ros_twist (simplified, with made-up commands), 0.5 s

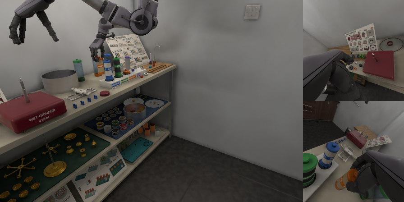R 409 -285 983, 0 0 -100, 61 79 0, 35, tips 15 22 124, 23 71 126, 5 72 125, -12 41 56, -27 39 52. L 553 286 1184, 0 0 -100, -100 0 0, 96, tips 15 12 123, 26 -105 124, 5 -106 125, -16 -106 122, -40 -102 103. Base. Camera 276 1037 1252, -15 -89 -42, -98 18 -3

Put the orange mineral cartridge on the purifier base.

right_twist: {linear: {x: -0.214, y: -0.022, z: 0.067}, angular: {x: 0.00, y: 0.00, z: 0.00}}
right_gripper: {position: 0.020}
right_thumb: {thumb_x: 0.000, thumb_y: 0.000, thumb_z: 0.000}
right_index: {index_x: 0.000, index_y: 0.000, index_z: 0.000}
right_middle: {middle_x: 0.000, middle_y: 0.000, middle_z: 0.000}
right_ring: {ring_x: 0.000, ring_y: 0.003, ring_z: -0.003}
right_little: {little_x: -0.001, little_y: 0.003, little_z: -0.003}
left_twist: {linear: {x: 0.000, y: 0.000, z: 0.000}, angular: {x: 0.00, y: 0.00, z: 0.00}}
left_gripper: {position: 0.096}
left_thumb: {thumb_x: 0.000, thumb_y: 0.000, thumb_z: 0.000}
left_index: {index_x: 0.000, index_y: 0.000, index_z: 0.000}
left_middle: {middle_x: 0.000, middle_y: 0.000, middle_z: 0.000}
left_ring: {ring_x: 0.000, ring_y: 0.000, ring_z: 0.000}
left_little: {little_x: 0.000, little_y: 0.000, little_z: 0.000}
cmd_vel: {linear: {x: 0.000, y: 0.000}, angular: {z: 0.000}}
